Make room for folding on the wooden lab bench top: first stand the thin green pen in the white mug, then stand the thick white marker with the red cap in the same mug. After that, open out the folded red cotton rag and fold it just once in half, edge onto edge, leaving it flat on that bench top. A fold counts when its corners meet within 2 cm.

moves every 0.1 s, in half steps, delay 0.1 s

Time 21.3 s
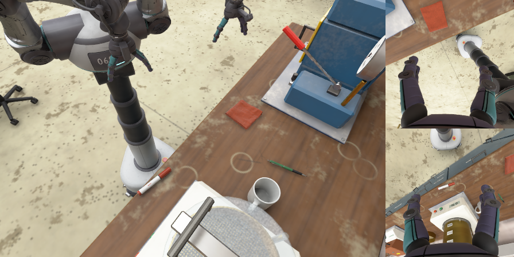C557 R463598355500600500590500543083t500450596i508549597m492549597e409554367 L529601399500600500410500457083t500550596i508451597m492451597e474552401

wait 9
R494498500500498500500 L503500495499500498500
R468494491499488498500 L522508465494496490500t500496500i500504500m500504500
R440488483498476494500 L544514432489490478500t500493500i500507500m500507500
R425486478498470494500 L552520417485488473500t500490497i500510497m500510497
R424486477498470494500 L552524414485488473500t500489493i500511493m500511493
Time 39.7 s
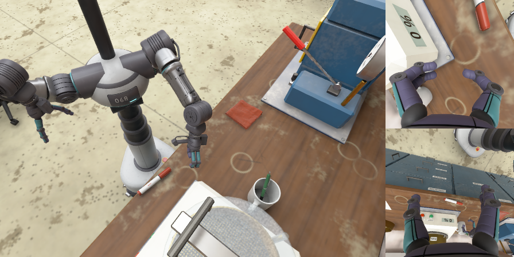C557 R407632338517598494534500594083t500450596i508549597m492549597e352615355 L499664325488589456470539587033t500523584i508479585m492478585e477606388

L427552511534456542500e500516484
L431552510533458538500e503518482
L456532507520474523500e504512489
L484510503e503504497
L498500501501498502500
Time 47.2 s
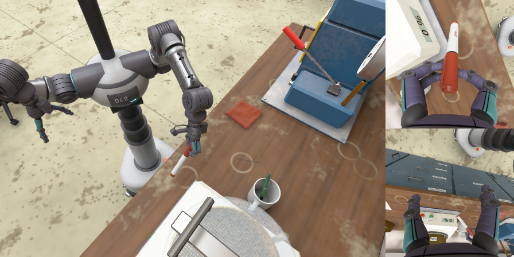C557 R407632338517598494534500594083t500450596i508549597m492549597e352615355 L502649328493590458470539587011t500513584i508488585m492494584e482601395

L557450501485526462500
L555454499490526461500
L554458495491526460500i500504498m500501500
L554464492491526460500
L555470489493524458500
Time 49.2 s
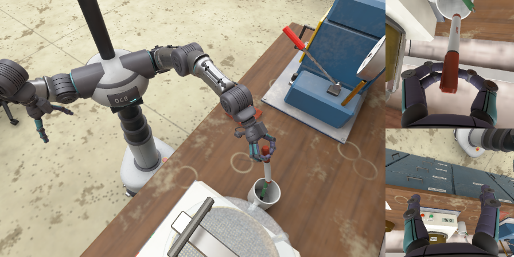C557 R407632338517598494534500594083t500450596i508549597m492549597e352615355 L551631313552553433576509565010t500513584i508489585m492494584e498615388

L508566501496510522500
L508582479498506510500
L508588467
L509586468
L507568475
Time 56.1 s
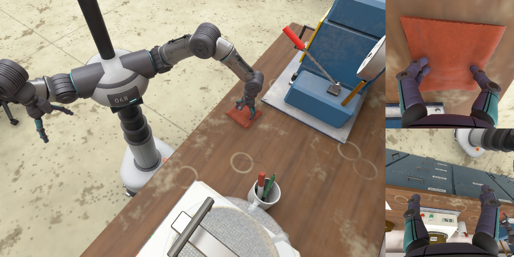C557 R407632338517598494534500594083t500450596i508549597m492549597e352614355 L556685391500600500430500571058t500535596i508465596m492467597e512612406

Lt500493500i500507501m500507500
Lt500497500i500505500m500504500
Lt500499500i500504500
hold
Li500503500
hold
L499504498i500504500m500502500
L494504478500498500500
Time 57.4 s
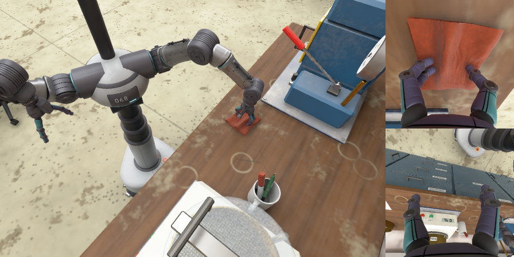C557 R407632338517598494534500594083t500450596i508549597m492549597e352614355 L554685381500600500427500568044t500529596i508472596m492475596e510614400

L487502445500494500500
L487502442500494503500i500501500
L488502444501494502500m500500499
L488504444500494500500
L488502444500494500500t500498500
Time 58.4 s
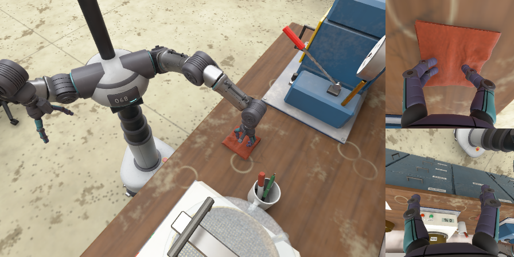C557 R407632338517598494534500594083t500450596i508549597m492549597e352614355 L551680355501600499421501561031t500521596i508478596m492480596e507624388

L534478484t500499501i500501501m500501501
Li500500501m500499501
Lt500496500i500503500m500503500
Lt500500501i500501500m500501500
L500504500i500501500m500499500
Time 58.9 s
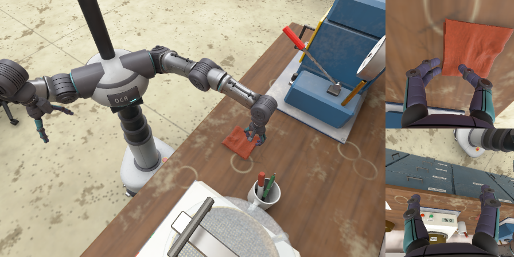C557 R407632338517598494534500594083t500450596i508549597m492549597e352614355 L557674352505600496421506561024t500518596i508481597m492483597e512631389

Lm500498500
L500502500t500501500
hold
hold
L499520498501500502500
L499548496504500505500
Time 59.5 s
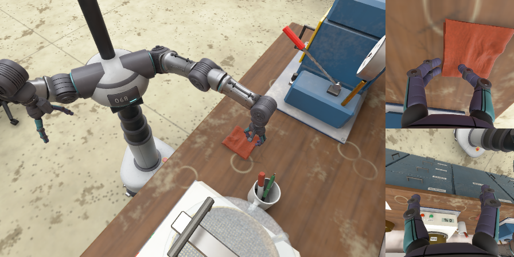C557 R407632338517598494534500594083t500450596i508549597m492549597e352614355 L557675352505600496421507561024t500518596i508482597m492483596e512631389

L499552496
L502536499501498502500
L500518500
hold
hold
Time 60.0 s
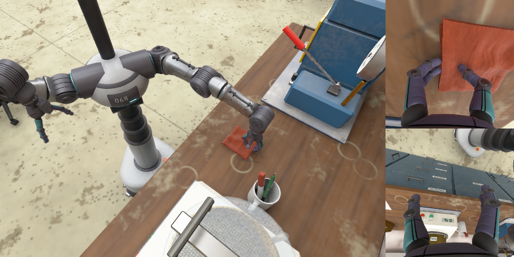C557 R407632338517598494534500594083t500450596i508549597m492549597e352614355 L557685351503600498420504560024t500518596i508482597m492483596e513638388

Lt500501500
hold
Lt500497500i500504500m500503500
Lt500496500i500505500m500504500
L500500500
Lt500496500i500505500m500504500
Lt500496500i500505500m500504500
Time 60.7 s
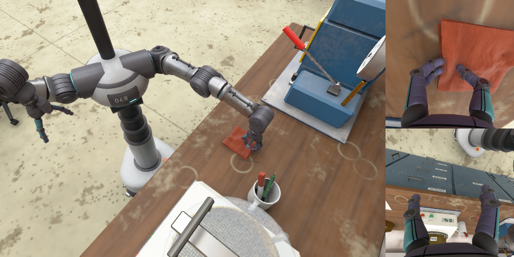C557 R407632338517598494534500594083t500450596i508549597m492549597e352614355 L557685351503600498420503560017t500514595i508487597m492486596e513638388

Li500505500m500504500
Lt500496500i500505500m500504500
Lt500496501i500505500m500504501
Li500505500m500504501
Lt500496500i500505500m500505500
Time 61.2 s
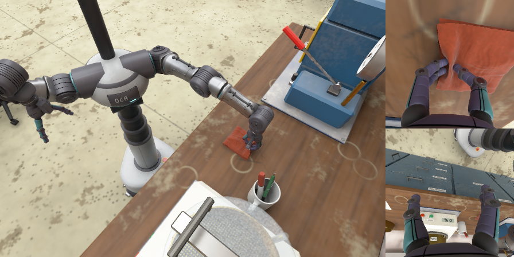C557 R407632338517598494534500594083t500450596i508549597m492549597e352614355 L557685351503600498420504560007t500510596i508493597m492491597e513638388

Lt500495500i500506500m500506500
Lt500494500i500506500m500507500
Li500507499m500506499
Lt500499499i500507499m500508499
Lt500494497i500506497m500506497
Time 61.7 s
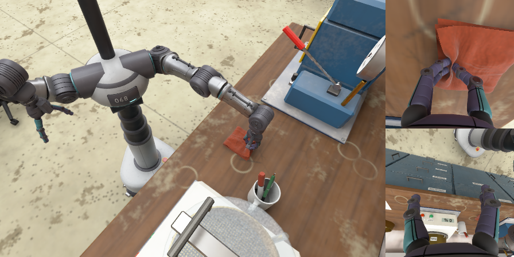C557 R407632338517598494534500594083t500450596i508549597m492549597e352614355 L557684351503600498420504560002t500508598i508496599m492495598e513638388

Lt500489495i500509495m500509496
Lt500484493i500512494m500511494
Li500512494
hold
Lt500486493
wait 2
L500500500
hold
L494490505
L485476513
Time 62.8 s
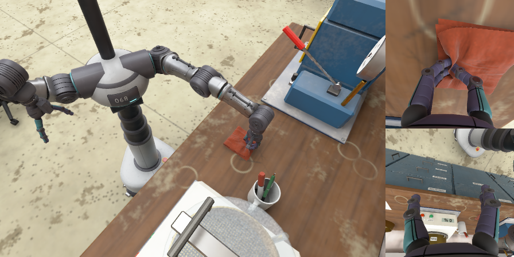C557 R407632338517598494534500594083t500450596i508549597m492549597e352614355 L557684351503600498420504560000t500507597i508498598m492498597e513638388

L478466517
L476464518
L478464517
L478464517
L484474512
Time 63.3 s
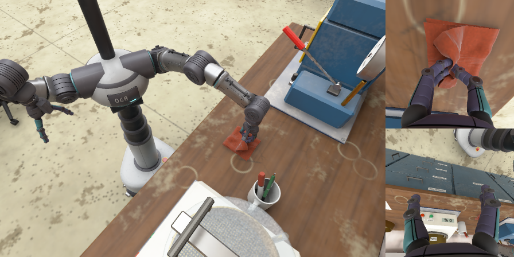C557 R407632338517598494534500594083t500450596i508549597m492549597e352614355 L552676355503600498420504560000t500507597i508498598m492498597e507623389

L492488507
hold
hold
hold
hold
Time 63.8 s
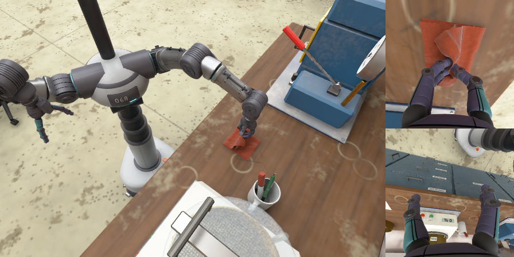C557 R407632338517598494534500594083t500450596i508549597m492549597e352614355 L550673357503600498420504560000t500507597i508498598m492498597e505618390

hold
hold
hold
L484478512489500488500
L464460526480502475500
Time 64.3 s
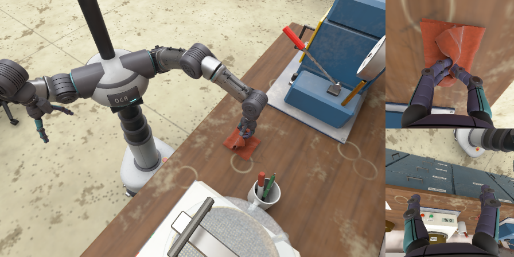C557 R407632338517598494534500594083t500450596i508549597m492549597e352614355 L550673357503600498420504560000t500507597i508498598m492498597e505618390

L442460543477500467500
L431476552477500467500
L430496556476500470500
L431512555478500472500
L434534552482500473500
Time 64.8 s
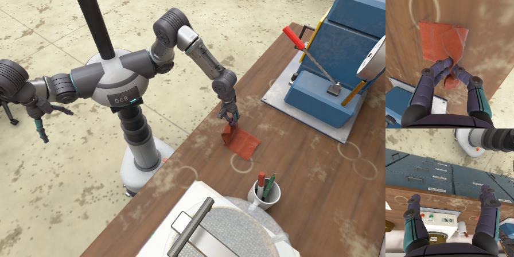C557 R407632338517598494534500594083t500450596i508549597m492549597e352614355 L536666367529593478426537556000t500506597i508498598m492498597e485597404

L439552546489500478500
L457558533499500490500
L476552518507500502500
L491532508507500505500t500492496i500506496m500505497
Lt500501498i500497498m500496499
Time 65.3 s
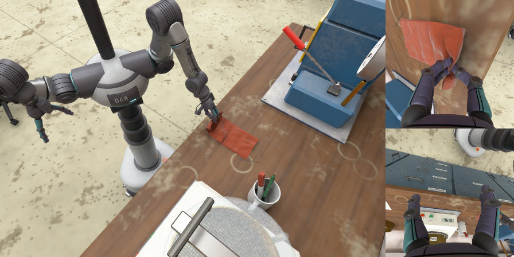C557 R407632338517598494534500594083t500450596i508549597m492549597e352614355 L523678377541586471432550554000t500506597i508497598m492498597e481594408

Lt500507500i500490499m500490500
L500500500t500508500i500489499m500489500
Lt500508500i500490500
Lt500504500i500495500m500495500
Lt500501500m500498500
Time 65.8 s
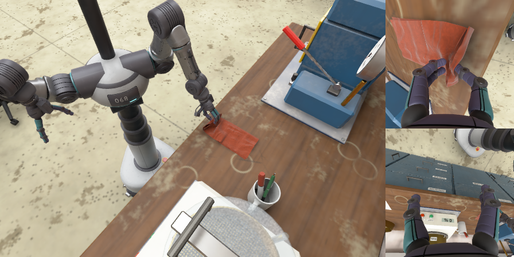C557 R407632338517598494534500594083t500450596i508549597m492549597e352614355 L523679377541587473432549554014t500513596i508488597m492488597e482595407

hold
hold
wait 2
L492476507508502509500
L485454510514506517500t500502500i500498500m500499500
L486458502521522511500t500505500i500495500m500495500
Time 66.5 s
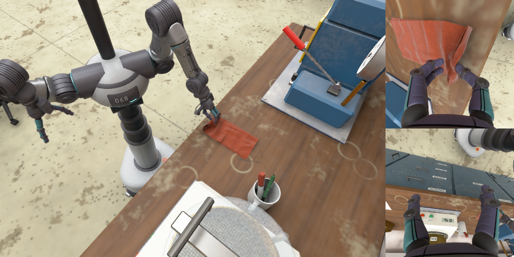C557 R407632338517598494534500594083t500450596i508549597m492549597e352614355 L522676378537590475430544557016t500514596i508486597m492486597e480594408

L492474491524540506500
L500486484527552503500
L500490484525556502500
L498496483524558503500
L497498481521558506500
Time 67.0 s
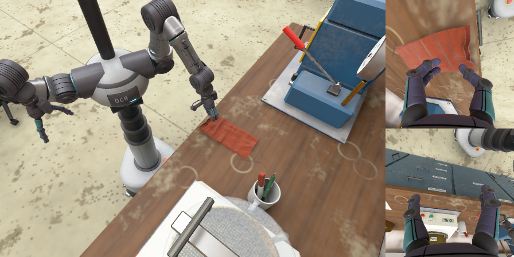C557 R407632338517598494534500594083t500450596i508549597m492549597e352614355 L520671375524596484459525588026t500519596i508482597m492482597e477593410

L498500483521558506500
L498502483518560505500
L498506483517560507500e532510494
L498508483517558507500
L498510483515558508500
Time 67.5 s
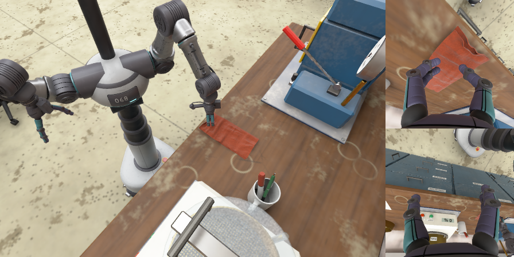C557 R407632338517598494534500594083t500450596i508549597m492549597e352614355 L519671371512599492511507599026t500519596i508482597m492481597e486595409

L498512483514560509500
L498514483512560511500
L497514484509556511500
L498508491507534508500
L500502497503512503500
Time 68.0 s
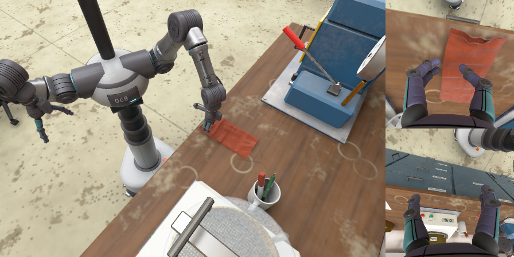C557 R407632338517598494534500594083t500450596i508549597m492549597e352614355 L519675366500600499559500581026t500519596i508482597m492481597e496599407

L500500500
hold
L500506500
L500532500496500501500
L501556502494500502500
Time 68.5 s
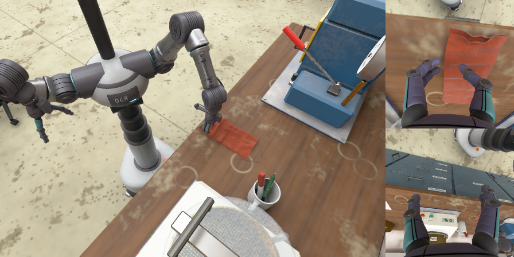C557 R407632338517598494534500594083t500450596i508549597m492549597e352614355 L519676366500600500560500580026t500519596i508482597m492481597e497600406

L501550502
L500532500
L500514500
hold
hold
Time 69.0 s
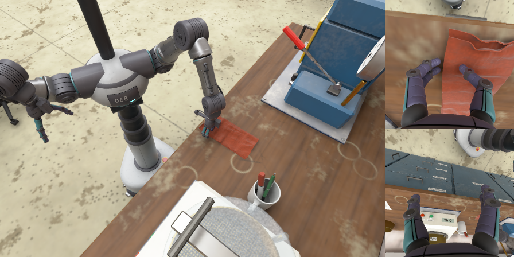C557 R407632338517598494534500594083t500450596i508549597m492549597e352614355 L519685366499600498560502580026t500519596i508482597m492481597e501604403

hold
Lt500498501i500503500m500504500
L500502500t500496501i500505500m500506500
hold
L499502498t500495500i500505500m500506500
L499502498t500495500i500505500m500506500
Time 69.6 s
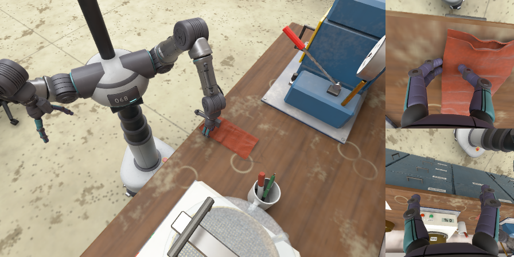C557 R407632338517598494534500594083t500450596i508549597m492549597e352614355 L519685367499600498560502580021t500517596i508485597m492486597e501604403

Lt500495500i500505500m500506500
Lt500495500i500505500m500506500
L500500500t500495500i500505500m500506500
L504488505t500495500i500505500m500506500
L508476509502500499500t500495500i500505500m500506499
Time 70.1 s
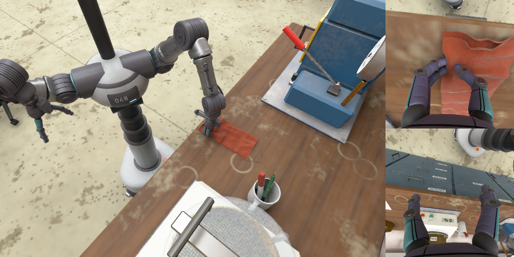C557 R407632338517598494534500594083t500450596i508549597m492549597e352614355 L519685366499600498560502580008t500511596i508491597m492493597e501604404

L509470513t500494500i500505500m500507499
L509468513502500499500t500495500i500505500m500507499
L509468513t500494500i500506500
L508470512502500499500t500493499i500506499
L505482509t500495499m500504499
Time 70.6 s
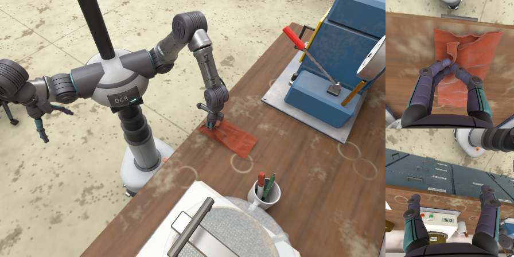C557 R407632338517598494534500594083t500450596i508549597m492549597e352614355 L521678369500600499560501580000t500507597i508496598m492498598e499601408

L503492503t500491496i500507497m500508497
Lt500487493i500511494m500512494
Lt500484491i500513493m500514492
Lm500514493
hold
